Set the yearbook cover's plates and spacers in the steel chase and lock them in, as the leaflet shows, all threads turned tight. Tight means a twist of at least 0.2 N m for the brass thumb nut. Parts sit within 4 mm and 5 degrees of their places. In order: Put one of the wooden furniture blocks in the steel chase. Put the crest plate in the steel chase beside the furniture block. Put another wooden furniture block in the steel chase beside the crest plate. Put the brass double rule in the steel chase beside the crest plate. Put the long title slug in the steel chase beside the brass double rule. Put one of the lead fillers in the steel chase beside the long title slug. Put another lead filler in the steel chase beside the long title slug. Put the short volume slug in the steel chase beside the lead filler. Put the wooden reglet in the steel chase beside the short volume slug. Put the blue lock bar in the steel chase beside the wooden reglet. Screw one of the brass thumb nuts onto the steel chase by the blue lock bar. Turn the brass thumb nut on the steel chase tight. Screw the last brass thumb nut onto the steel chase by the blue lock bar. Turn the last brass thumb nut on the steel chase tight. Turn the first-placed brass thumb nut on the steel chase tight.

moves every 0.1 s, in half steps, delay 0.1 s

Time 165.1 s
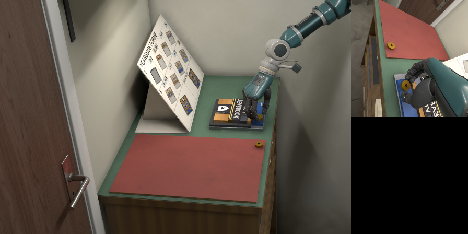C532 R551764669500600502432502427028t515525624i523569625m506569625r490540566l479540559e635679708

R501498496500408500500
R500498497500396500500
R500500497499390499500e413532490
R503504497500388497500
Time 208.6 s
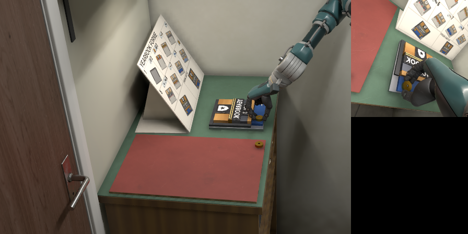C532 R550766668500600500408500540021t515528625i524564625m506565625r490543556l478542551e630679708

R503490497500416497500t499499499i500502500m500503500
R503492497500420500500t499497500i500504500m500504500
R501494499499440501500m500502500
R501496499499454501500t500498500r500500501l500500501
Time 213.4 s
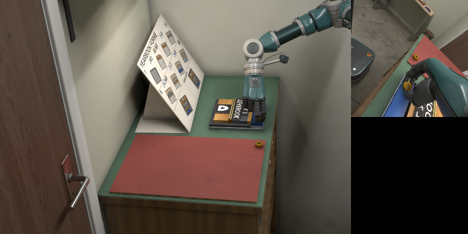C532 R551767669500600493493493401014t510532623i525560625m506563625r490543556l478542551e625691707

R500500497500502500500r500501500
R500500497500516500500m499483492
R501500499500536500500t511529488
R501500499500534500500
hold
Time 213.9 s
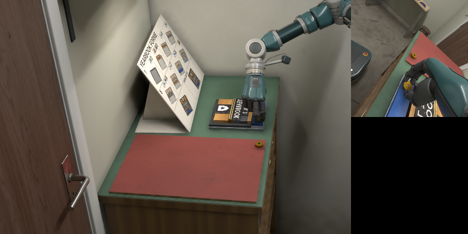C532 R551767669499600493477493403014t510532623i525560625m505562625r490543556l478542551e627685708

Rt513528488
hold
R500500497501504501500
R500500497501518501500
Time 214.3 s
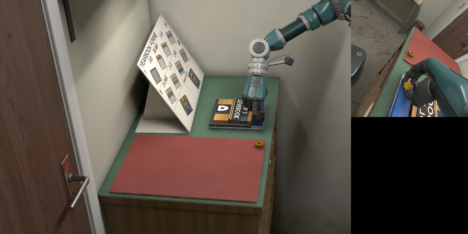C532 R551767669499600493474493404014t511532623i526560625m505562625r490543556l478542551e627684708

R500500497500536500500t514528488i495486494m501483492
R500500497499534501500
hold
Rt515529487m499482491
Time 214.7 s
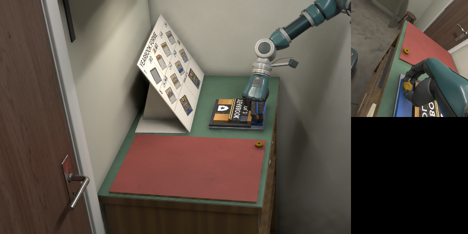C532 R551767669497600493457492410014t511532623i524560625m507563626r490543556l478542551e629678708

hold
hold
R499500499500518500500
R499500499500538500500t516530487
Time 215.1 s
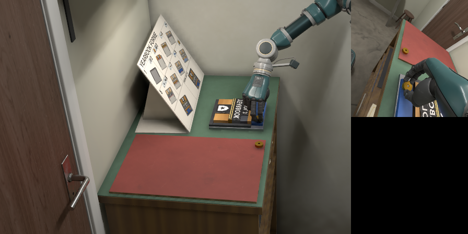C532 R551767669496600493455492411015t511532623i524560625m506562625r490543556l478542551e629676708

R499500499500534500500
R500500500500518500500
hold
hold
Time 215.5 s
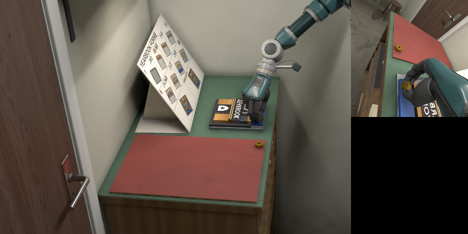C532 R551767669495600494440492421015t514531624i523563625m507561625r490543556l478542551e630672708

R505500494500522500500
R505500494500540500500
R505500494500530500500
hold
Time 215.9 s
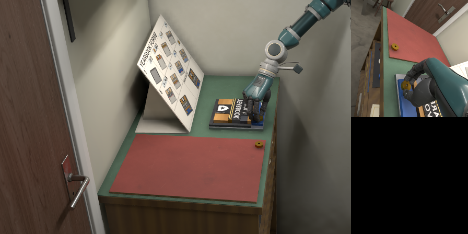C532 R551767669494600495427492432015t512531623i523563625m507561625r490543556l478542551e630667707

hold
Rt513523492i498487496m499488495
Rt505508498i499495499m500496498
Rt500499500i499500500m500501500
Rt500499500i500501500m500501500
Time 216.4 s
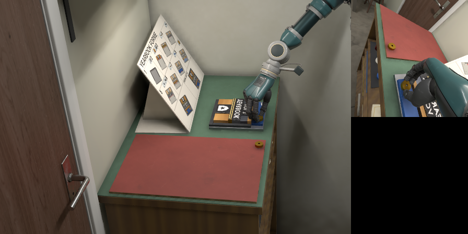C532 R551767669494600495426492433017t511531624i523563626m507562625r490543556l478542551e630667707

Rt501498500i500502500m500501500
Rt502498500i500502500m500501500
Rt502494500i500505499m500505499r500499501l500499501
Rt504494500m500505499r500499502
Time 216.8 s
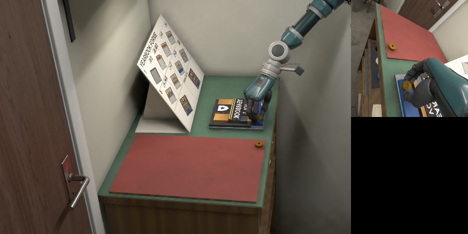C532 R551767669494600495426492433022t511529623i523566626m507565626r490543556l478542551e630667707

Rt504494501i500502500r500498506l500499504
Rt504497501m499501500r500499504
Rr500499507l501499506
hold
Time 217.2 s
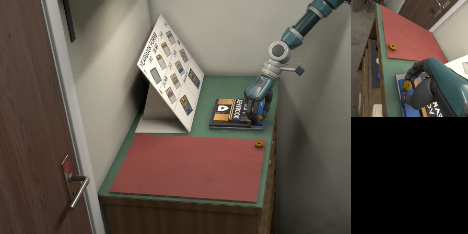C532 R551767669494600495426492433031t515523624i523569625m506569625r490541561l478540555e630667707

Rt502500501m500500501r500499503l501499504
Rr500500501
hold
R500502497
R500502497500502500500t502500500e507516501
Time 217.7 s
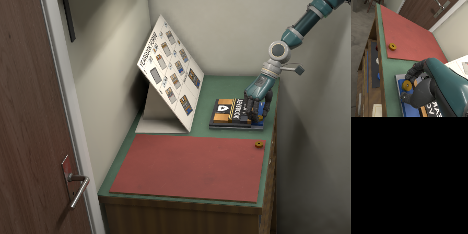C532 R551766669494600495426493433030t515524625i523569625m506569626r490540566l479539560e630667707

Re514520502
R500502497t501500500
Re514518502
R503502497
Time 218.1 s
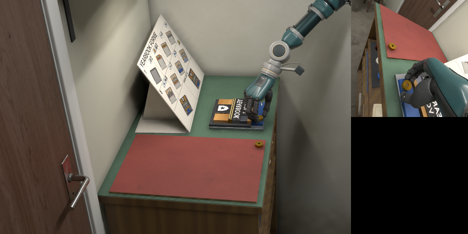C532 R551767669494600495425493434029t516525624i523569625m506569626r490540566l479539560e633670708

Re510518501
Rt500499501
Re507516501
hold
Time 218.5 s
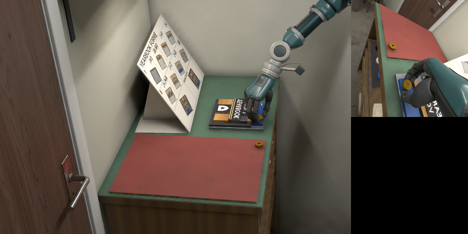C532 R551767669494600495426493433028t516526625i523569625m506569626r490540566l479539560e635672708

Rt500498500e507516501
Rt500498500
hold
Rt499498500
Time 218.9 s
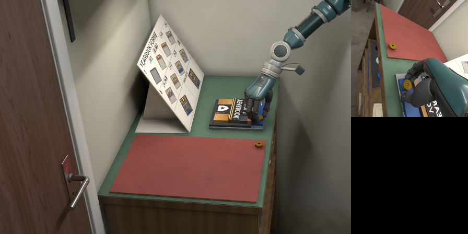C532 R551766669494600496426493433028t516526625i523569625m506569626r490540566l479539560e636674708

R501504496499502499500
hold
R501504496499500501500t500497500
Re509514503
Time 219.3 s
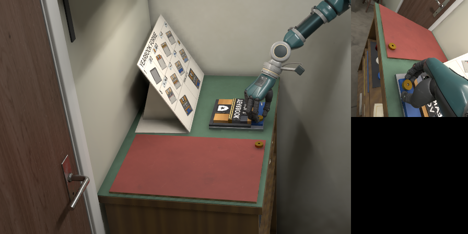C532 R551767669495600495425493434028t515525624i523569625m506569626r490540566l479539560e636674708

hold
hold
R501504496t500497501
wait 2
R500504494
hold
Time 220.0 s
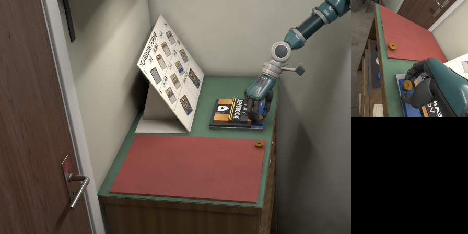C532 R551767669494600495425493434029t514525624i523569625m506569626r490540566l479539560e637675708

R501506493497500500500t501497501
hold
R501506496
hold
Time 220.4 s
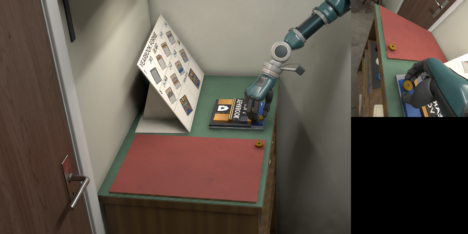C532 R551766669494600494425492434029t514525624i523569625m506569626r490540566l479539560e637675708

Rt503497501
hold
R500502494500500500500t503493501i500504500m500503500
R500486494t503486500i500509500m500509500
R500468492501498499500t503484500i500509500m500509500
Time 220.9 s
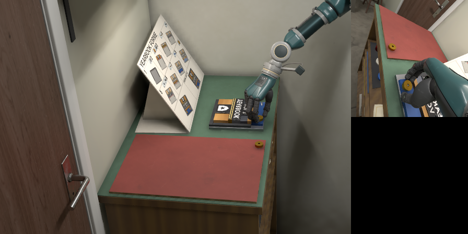C532 R551766669495600495425493434039t516519625i523573626m506573626r490540566l479539560e637675708

R498452482501492499500t500494500
R498454468503484497500t498501500
R494472448503474497500t498504500
R491490425503462497500
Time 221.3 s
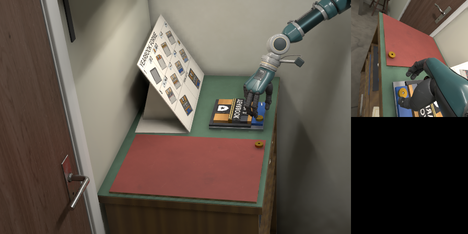C532 R551757663497600496433495426050t515513625i523579626m506579626r490540566l479539560e636675708

R486500404504450498500
R484502394504444498500
R487500403504450498500
R492504421504458498500
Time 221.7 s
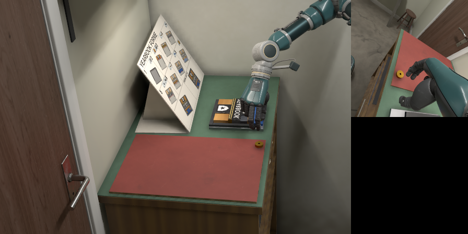C532 R547758643500600499465499406049t515515625i523579626m506579626r490540566l479539560e621686707

R497514445503472500500
R499520466500484500500
R501512484500492500500
hold
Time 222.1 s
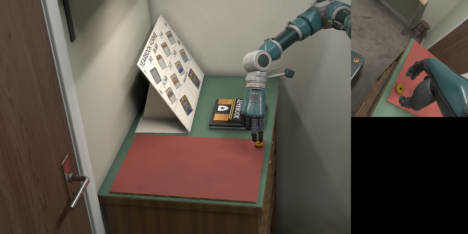C532 R546761635500600500480500402049t515515625i523579626m506579626r490540566l479539560e613691706

hold
Re499490501
hold
R501500496e497482503
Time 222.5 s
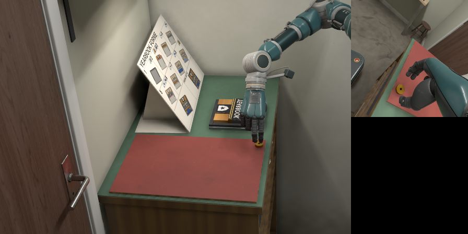C532 R546760635500600500480500402049t515515625i523579626m506579626r490540566l479539560e612690706

Re493478502
hold
Re494484500
Re492476500
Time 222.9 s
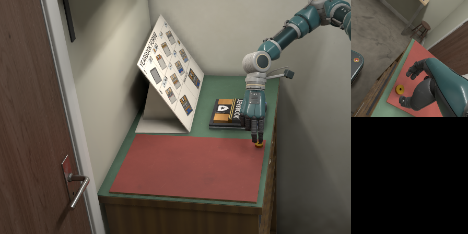C532 R547761635500600500480500402049t515515625i523579626m506579626r490540566l479539560e611686706

R500498497e492476500
R501500496e492480500
R501500496499500499500e492480500
R501498496e494482500
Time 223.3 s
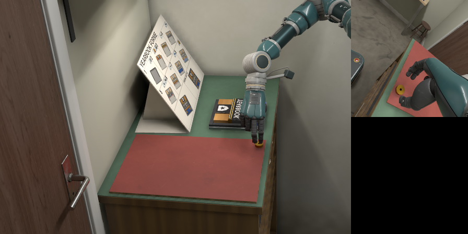C532 R546761635500600500480500402049t515515625i523579626m506579626r490540566l479539560e608682706

Re496478499
Re497482500
hold
hold
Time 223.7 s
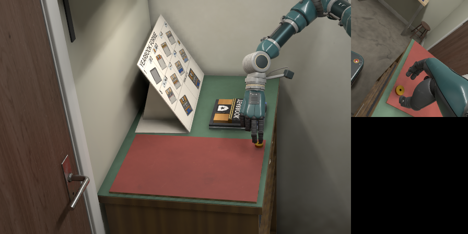C532 R546761635500600500480500402049t515515625i523579626m506579626r490540566l479539560e607679705

R501508499t500502500i500498500m500498500
R503516500501500501500t500505500i500495500m500494500
R503522500
R503524500t500505500i500495500m500494500
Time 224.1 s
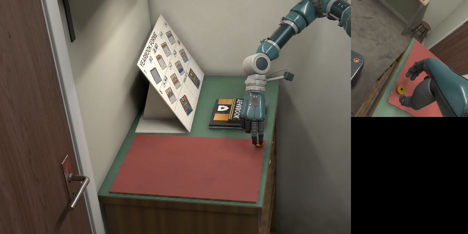C532 R546764635500600501480500402041t515518625i523575626m506574626r490540566l479539560e606680705

R503524500t500505500i500495500m500494500e490500499
R503522500501500501500t500505500i500495500m500494500
R501518499t500506500i500495500m500494500
R503516497t500506500i500495500m500494500
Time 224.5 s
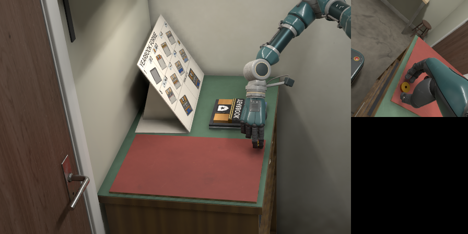C532 R547769635499600501480501402028t515524625i523568626m506566626r490540566l479539560e604680705

Rt500506500i500494500m500494500
R503502497t500506500i500494500m500494500
Rt500501499i500494500m500499499
R501502499i500494500
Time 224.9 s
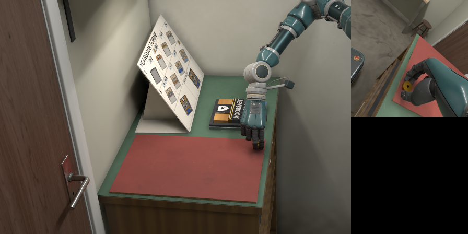C532 R547770635499600501480501402020t515527625i523562626m506562626r490540566l479539560e604680704

Rt500507498i500498499m500496498
Rt500513497i500497498m500493498r500500499l500500499
Rt501518496i499495498m500492498r500500497l501500497
R503496497t501516496
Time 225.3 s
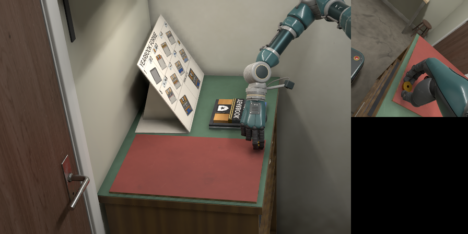C532 R547770635499600501480501402018t515528625i524561625m507562626r490540564l479539558e604681704

R503488497t501517496i499494498m499491497r500500497l501500497
R503476497t501513497i499494498m499491497r500500497l500500497
R503464500t501511498i499495499m499492497
R503450508500496500500t501512497i499496499r500500497l500500498
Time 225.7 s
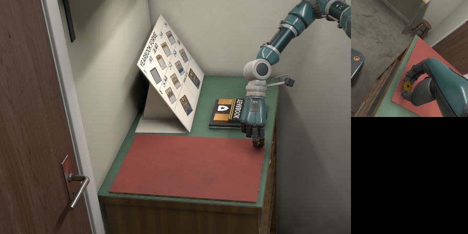C532 R547765636499600501480501402017t515529625i524561625m506562626r490540561l479539555e606680705

R505444524500492500500l500501498
R509458546500486500500r500501497
R513478567500480500500t501514496i499495498l500501498
R516492589501474499500t501515496i499494498m500491496
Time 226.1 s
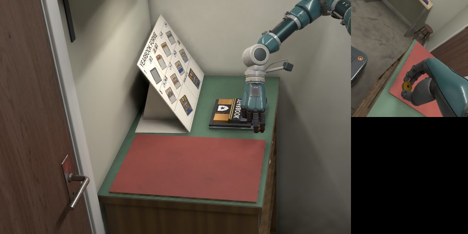C532 R548757645499600501490501401017t515529625i524561626m506562626r490541558l479540552e614679707

R516498603501470499500t501516496r499501499l500501499
R518498610501466499500
R519498614500466500500r499501499l500501499
R519498614500466500500r500501499
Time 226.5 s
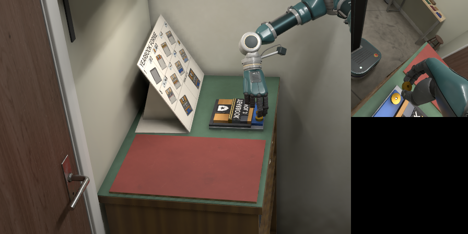C532 R551756669499600501513501401017t515529625i524561625m506562626r490542557l478541551e620680708

R519498608501468499500
R517500593501472499500
R514506576503476500500
R510518551504484498500
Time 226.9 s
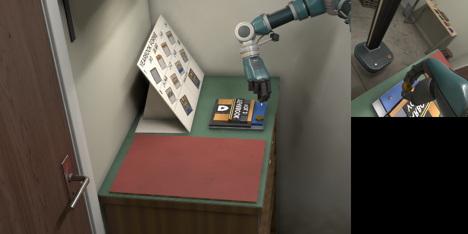C532 R555757689499600500534500406017t515529625i524561625m506562626r490542556l478541550e620680708

R505526530504490498500
R503520511t501514496m500492497r500501500
Rt501512497i499495499m500493497
hold
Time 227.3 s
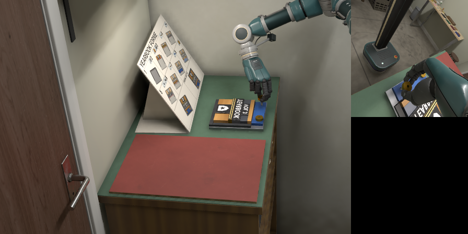C532 R555761694500600501538501407017t516529625i524561626m507562626r490543556l478541550e617681707

hold
Ri499495498
hold
R501498499
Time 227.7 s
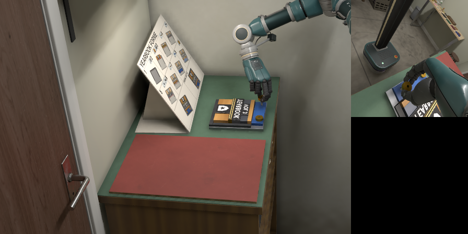C532 R555761694500600501538501407017t516529625i524561625m507562626r490543556l478541550e617681707

R500496500
hold
hold
hold
R506502497496502507500
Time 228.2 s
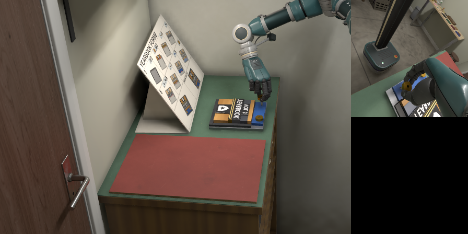C532 R555760694500600501538501407017t516529625i524561625m507562626r490543556l478541550e617681707

R506506497493506513500
R507512498
R504514498499502504500
R501512496
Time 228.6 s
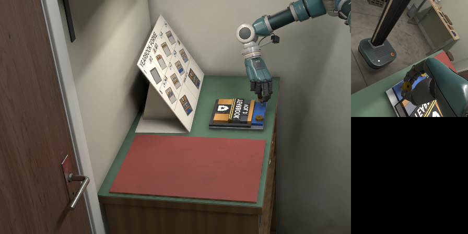C532 R556763694494600498535500406017t516529625i524561625m507562626r490543556l478541550e620681708

R500506497
R501504499
R503504497t501514496m499492497
R503502497t501512497
